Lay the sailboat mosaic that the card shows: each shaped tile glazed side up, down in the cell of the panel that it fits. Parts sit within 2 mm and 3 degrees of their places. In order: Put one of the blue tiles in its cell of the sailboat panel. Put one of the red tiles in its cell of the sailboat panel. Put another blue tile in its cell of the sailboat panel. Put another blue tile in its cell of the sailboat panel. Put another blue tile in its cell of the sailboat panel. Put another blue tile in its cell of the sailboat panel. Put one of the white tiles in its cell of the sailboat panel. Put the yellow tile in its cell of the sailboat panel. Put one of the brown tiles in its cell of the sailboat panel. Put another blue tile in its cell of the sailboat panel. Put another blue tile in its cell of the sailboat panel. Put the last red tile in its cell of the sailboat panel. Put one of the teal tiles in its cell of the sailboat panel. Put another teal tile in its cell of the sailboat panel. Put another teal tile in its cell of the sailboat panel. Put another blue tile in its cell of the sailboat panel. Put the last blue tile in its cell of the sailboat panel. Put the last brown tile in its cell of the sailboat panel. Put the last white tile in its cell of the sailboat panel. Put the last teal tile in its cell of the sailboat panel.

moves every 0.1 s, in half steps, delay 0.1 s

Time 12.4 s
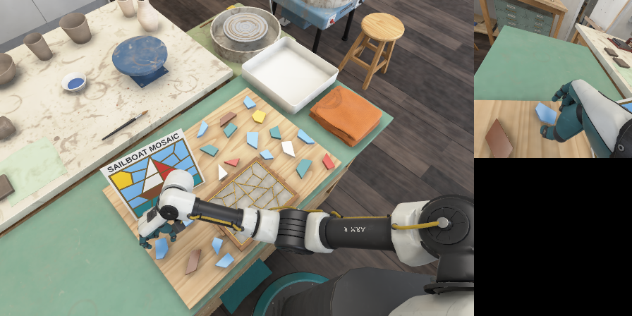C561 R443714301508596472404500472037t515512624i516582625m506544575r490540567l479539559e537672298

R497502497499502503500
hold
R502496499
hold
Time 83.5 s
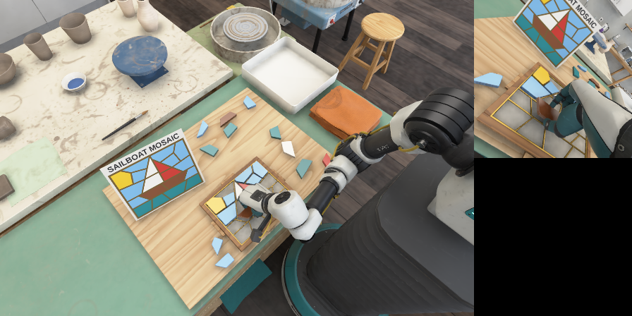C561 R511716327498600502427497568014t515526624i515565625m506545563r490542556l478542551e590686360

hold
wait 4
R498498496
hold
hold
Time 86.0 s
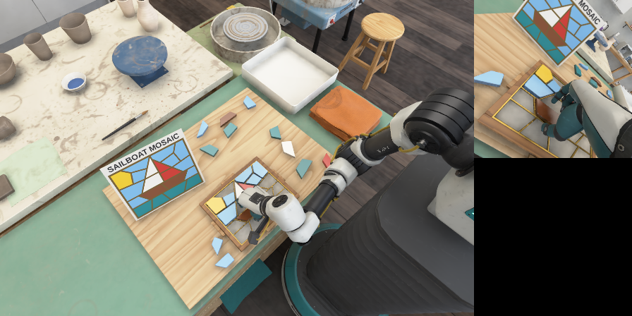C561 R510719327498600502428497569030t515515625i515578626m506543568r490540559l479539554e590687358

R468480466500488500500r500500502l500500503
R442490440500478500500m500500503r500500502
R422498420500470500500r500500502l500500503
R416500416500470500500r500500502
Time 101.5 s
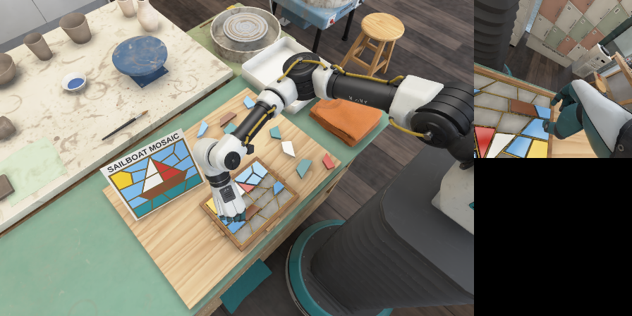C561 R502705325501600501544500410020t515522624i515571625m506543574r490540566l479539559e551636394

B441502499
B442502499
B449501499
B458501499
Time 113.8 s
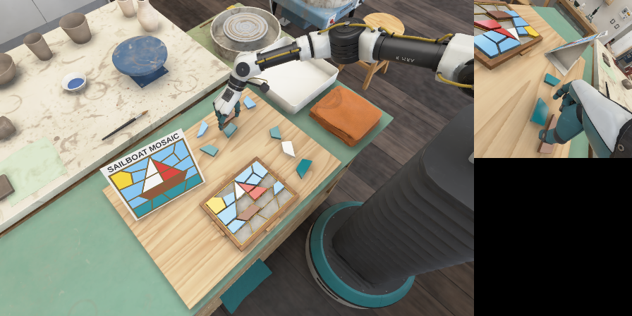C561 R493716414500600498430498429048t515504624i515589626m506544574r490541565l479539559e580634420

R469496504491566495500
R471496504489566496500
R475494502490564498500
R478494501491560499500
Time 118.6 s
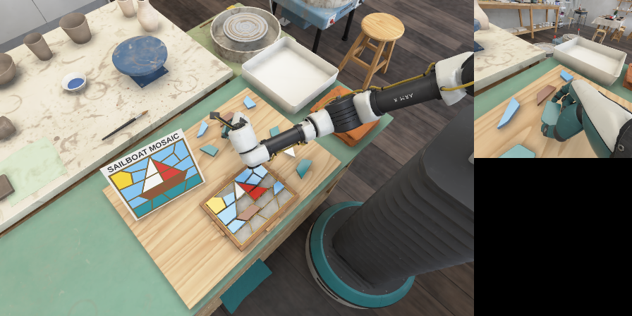C561 R492715402454587519536499593031t515515624i515578626m507544564r491541557l479540552e584669385

R489494398500408500500
R493494397500408500500
R497494392498408501500
R502494393498410501500
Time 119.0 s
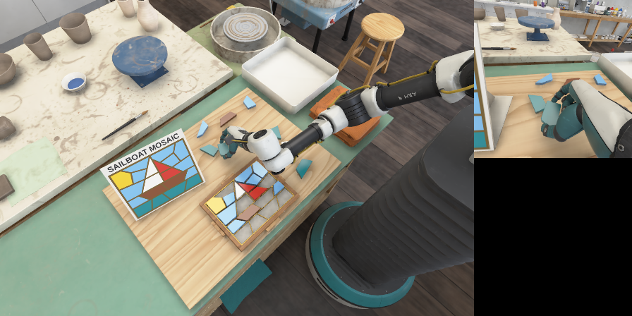C561 R489715380453587488471498596031t515515624i515578626m507545563r490542556l478541551e594673394

R506494393498410501500
R509494394498412501500
R514494396498414501500
R518494399498416501500
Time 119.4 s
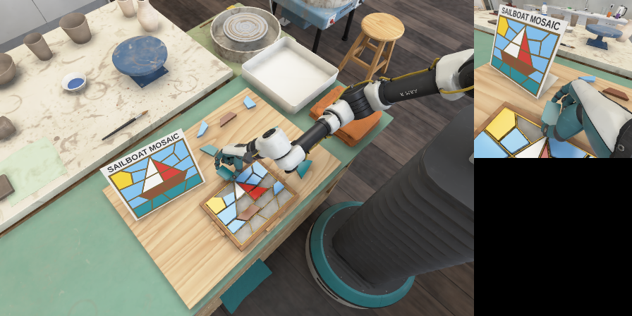C561 R491714357470587461419499559031t515515624i515578626m507545563r490542556l478541551e597673400

R519494403498420501500
R521494406498424501500
R522498410498428501500t503515498r500501499l500501499
R525498411499428498500
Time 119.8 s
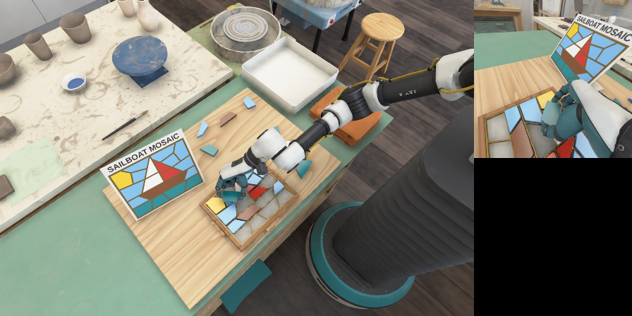C561 R496714336496587451400498506031t515515624i515578626m507545563r490542556l478541551e594672398

R526498413499428498500
R525496422498434501500
R523498431498442501500
R519500448498456501500
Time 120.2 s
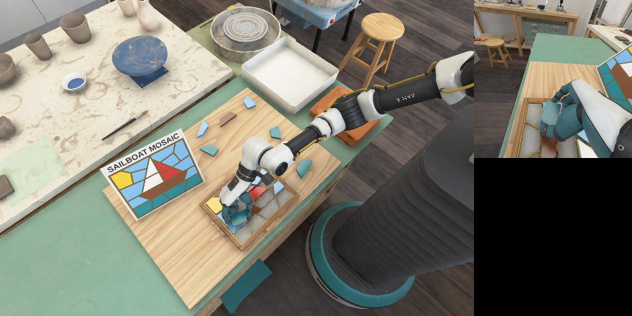C561 R502715319520587455410499456032t517515624i515578626m507545563r490543555l478542551e587672387

R515504463497472499500
R508510483499486498500t500516498i501486498
R504510494
R503504501
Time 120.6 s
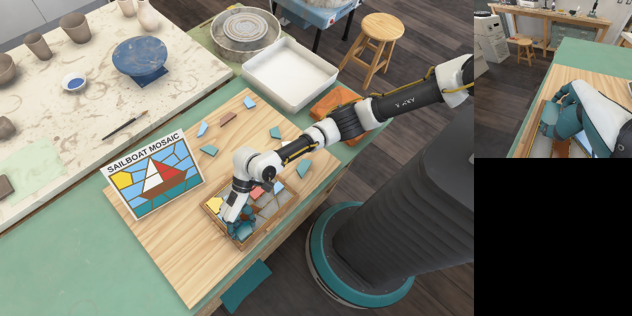C561 R505717311531586460423498437032t517515624i515578626m507545563r490543555l478542551e583671378

hold
hold
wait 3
R501498502
hold
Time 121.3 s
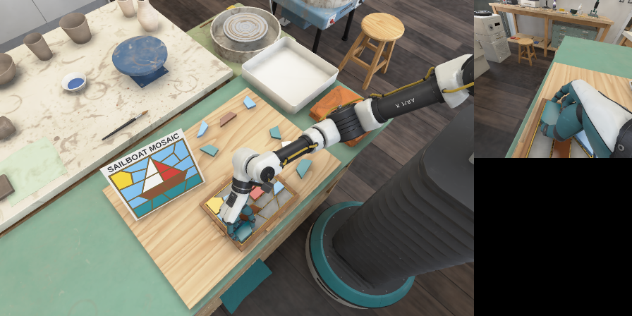C561 R505718311531586460423499437031t516515624i515578626m507545563r490543555l478542551e583671377

hold
hold
R502506499501496502500
R503514497501494502500
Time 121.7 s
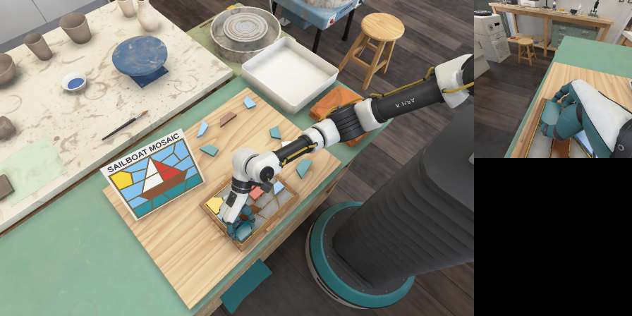C561 R505718311531587460423498436031t516515624i515578626m507545563r490543555l478542551e583671377

R505512496
R504500498500498500500
hold
hold
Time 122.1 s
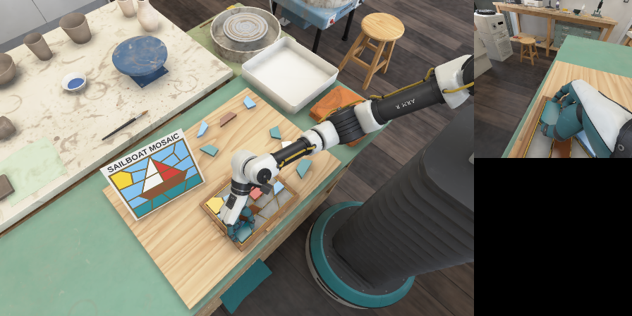C561 R505720311532587461425498434031t516515624i515578626m507545563r490543555l478542551e582671375

hold
R504498498t500508499i500493499
Rt500501500i500499500
Rt500498500i500502500
Rt500496500i500504500
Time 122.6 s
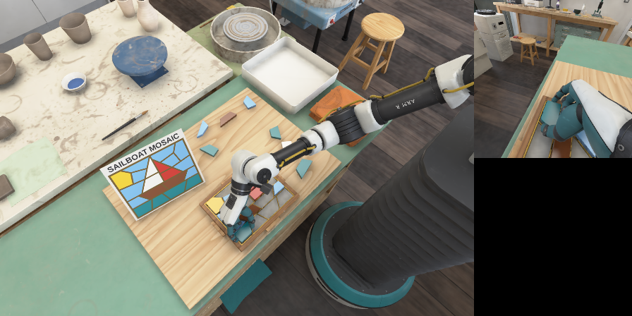C561 R505721311532587461425498434033t515514624i515579626m507545563r490543555l478542551e582671375

R502490499t500490500i500510500m500499503r500499502l500499501
R504482498i500511500m500499506r500498506l501497503
R503474501t500494500i500506500r500499505l500498504
R502472506502502499500i500501500m500500506r500498504l501498506
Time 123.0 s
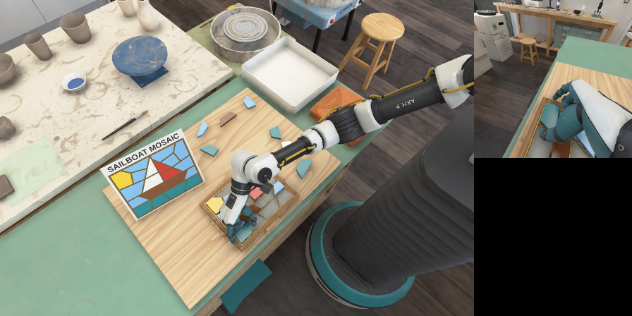C561 R506719311532587462425498434047t515505625i515590626m507544567r490541559l478540553e582671376

R493474529505516502500i500498500m500500506r500499505
R485482556509532507500t500501500l501500504
R476490582513546510500r500501503
R470494598517556508500m500500501r500500502l500500502
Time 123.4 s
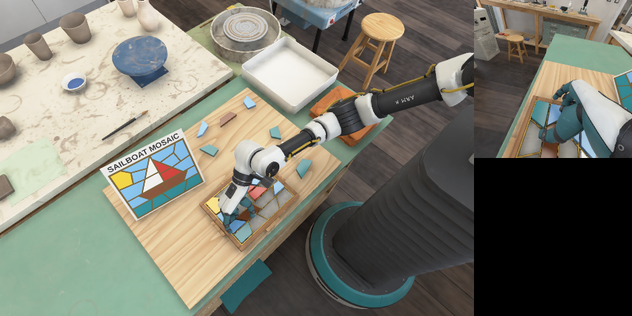C561 R502715319523589462415499447046t515505624i515588626m507544573r490540564l479539558e584671383

R467496606518560507500r500500501
R463496607520562507500r500500501
R462498605522564506500
R461498608522566501500
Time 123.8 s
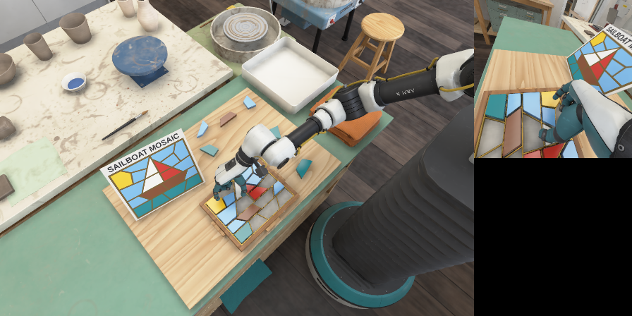C561 R494715342503595469401499488046t515505624i515588626m507544574r490540566l478539560e589669396

R458498609523566499500
R455500613524568496500
R457500612523568492500
R458500609522566491500
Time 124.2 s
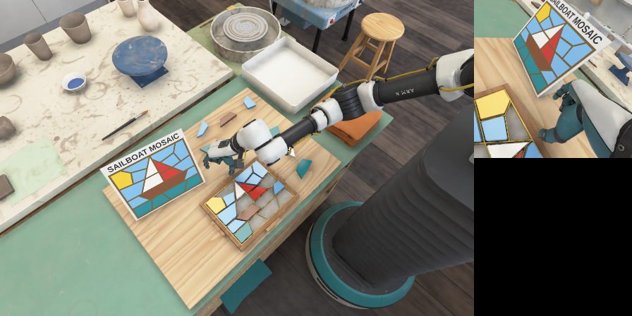C561 R484715366493599485407499536046t515505624i515588626m507544574r490540566l478539560e588669395

R463498596519558490500
R471500580515548489500
R481498556511534491500
R491498534508522494500
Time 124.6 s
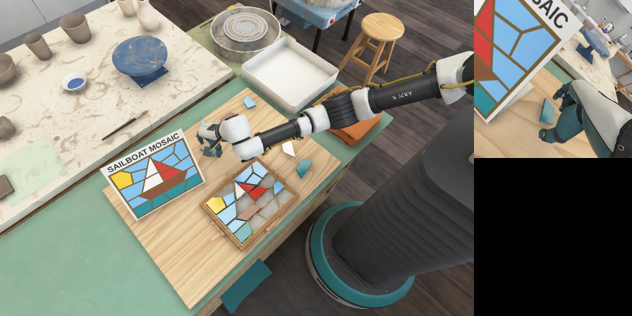C561 R476715386497600499427499568046t515505624i515588626m507544574r490540566l478539560e578665384

R498498516506512498500
hold
hold
R504496500500500500500
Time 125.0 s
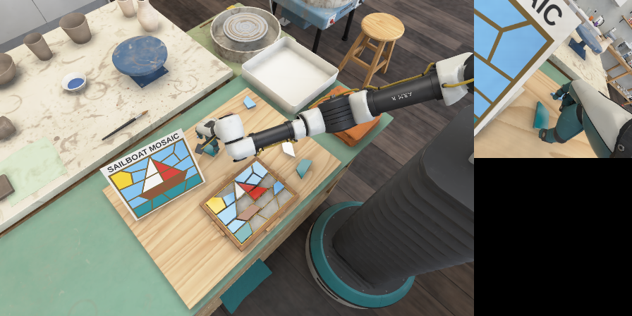C561 R475716389499600502432498573046t515505624i515588626m507544574r490540566l478539560e574662379

hold
R506506498500502500500t500504500i500496500
R511526495500504500500
R510536493500506500500t500504500i500496500
R507532497t500504500i500496500
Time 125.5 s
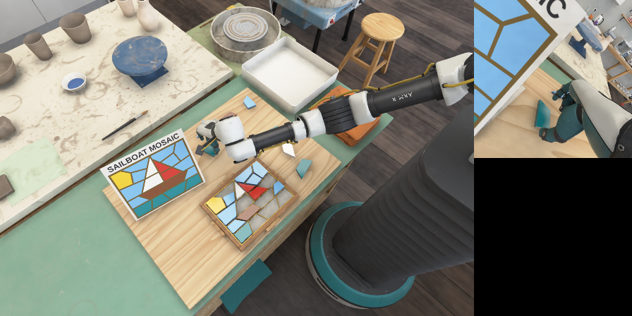C561 R476718389499600502433498574042t515508624i515585626m507544574r490540566l478539560e574663377

R504520498t500504500i500496500
R504510500i500495500
R504502500t500503500i500495500
Rt500503500i500495500
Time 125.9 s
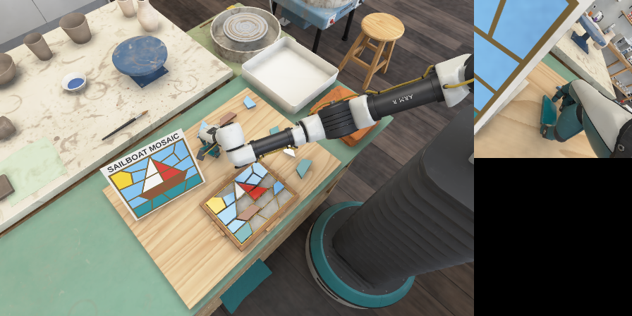C561 R476724388499600502434498575035t515512624i515581626m507544574r490540566l478539560e574663374

Rt500504500i500495500
Rt500504500i500499500
Rt500502500i500497500
R504494498t501507499i501492499m500500498r500500498l501500498
R504488498t500511499i501487498m500500497r500500497
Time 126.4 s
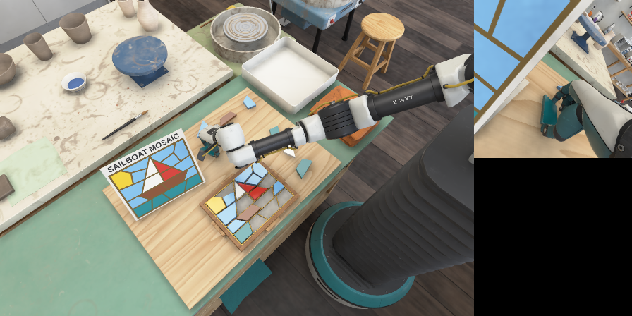C561 R476725388499600502434498575031t515514625i515577626m507544574r490540566l478539560e574663374

R504478500t500512499m500500497l501501497
R503468501t500513498i501486497m500500497r500500497
R504460500t501514498m500500497r500500497l501500497
R515460489500494500500m500500497l500500498
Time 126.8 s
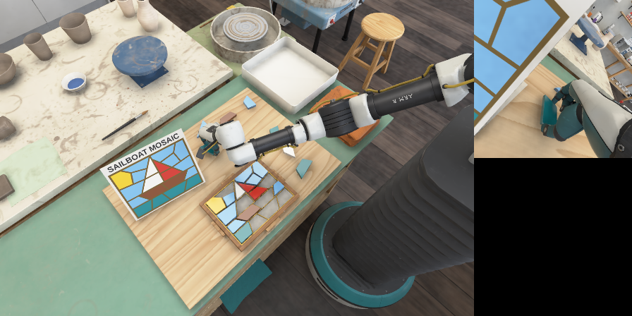C561 R476720388499600502434498575029t515515625i515575625m507544570r490540562l479540557e574663376

R533468471500482500500i502487498m500500497r500500497l500500498
R556480452500470500500m500500497l500500498
R572488441500460500500
R584494431499452498500m500500497r500501497l500501498
